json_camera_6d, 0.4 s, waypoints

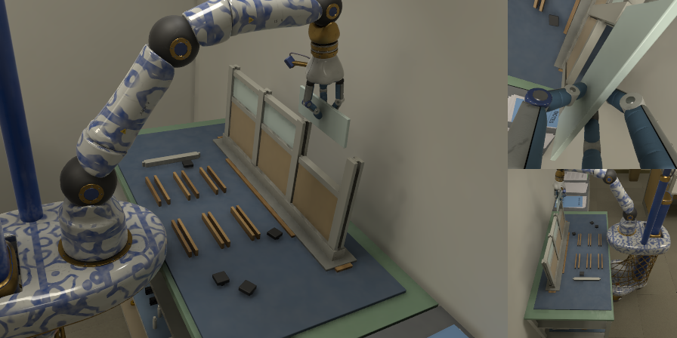R 171 -139 1111, 9 80 59, 89 -34 32, 1, tips 0 -16 145, 4 2 145, -5 2 145. Base. Camera 818, 9 -85 -51
{"arm": {"position": [0.171, -0.139, 1.111], "rotation": [-0.455, -0.497, 0.739, 0.885, -0.340, 0.317], "gripper": 0.001, "thumb": [0.000, -0.016, 0.145], "index": [0.004, 0.002, 0.145], "middle": [-0.005, 0.002, 0.145]}, "base": [0.000, 0.000, 0.000]}

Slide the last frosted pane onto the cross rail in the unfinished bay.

{"arm": {"position": [0.198, -0.139, 1.110], "rotation": [-0.454, -0.497, 0.740, 0.886, -0.336, 0.319], "gripper": 0.038, "thumb": [0.000, 0.014, 0.126], "index": [-0.028, -0.016, 0.110], "middle": [0.028, -0.016, 0.110]}, "base": [0.000, 0.000, 0.000]}
